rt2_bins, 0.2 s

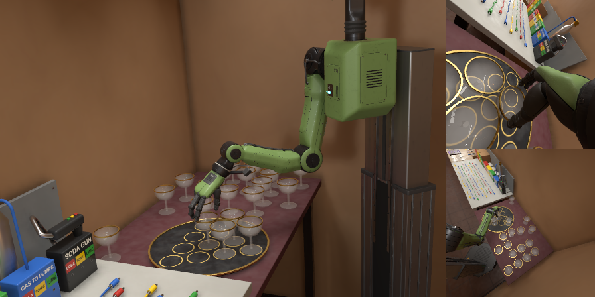R 543 -137 132, 12 -25 -96, 90 43 0, 84, tips 15 -2 125, 24 96 126, 6 98 125, -10 43 56. Base. Camera 903 1304 774, -28 -92 -28, -95 31 -8

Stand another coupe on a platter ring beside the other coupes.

0 133 118 153 128 128 120 12 128 126 128 128 131 128 128 130 128 128 126 132 128 128 128
